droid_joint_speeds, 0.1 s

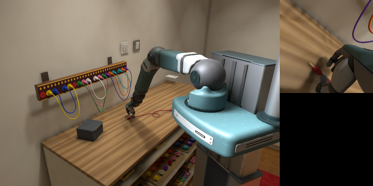R joints 88 83 64 -6 -6, 92 -680 820, -6 -3 -100, 12 -99 3, 16, tips 17 25 106, 17 68 108, 6 43 74. Torso joints 817. Base. Camera 535 530 1506, -36 -86 -37, -92 39 0

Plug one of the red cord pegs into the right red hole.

[-0.04, 0.14, -0.15, 0.07, 0.15, 0.84, 0.000, 0.000, 0.000, 0.000, 0.000, 0.000, 0.000, 0.000, 0.000, 0.000, 0.000, 0.000, 0.00]
